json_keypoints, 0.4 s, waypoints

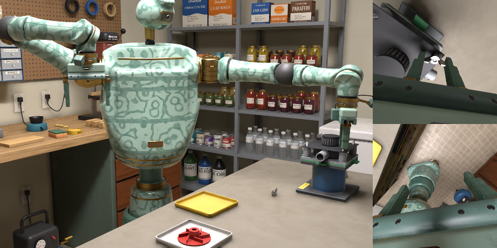R 362 -242 332, 0 0 -100, 0 -100 0, 110. L 523 560 191, -1 -1 -100, 91 -42 0, 39. Base. Camera 1692 -227 493, -96 22 -18, 22 98 0
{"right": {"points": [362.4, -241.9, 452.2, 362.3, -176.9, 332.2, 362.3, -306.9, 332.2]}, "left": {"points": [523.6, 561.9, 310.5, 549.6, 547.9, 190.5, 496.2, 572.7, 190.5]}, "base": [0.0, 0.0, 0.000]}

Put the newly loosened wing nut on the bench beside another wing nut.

{"right": {"points": [362.2, -241.8, 452.3, 362.1, -176.8, 332.3, 362.1, -306.8, 332.3]}, "left": {"points": [512.7, 566.7, 356.8, 537.0, 554.5, 236.9, 487.9, 575.7, 236.7]}, "base": [0.1, 0.1, 0.000]}
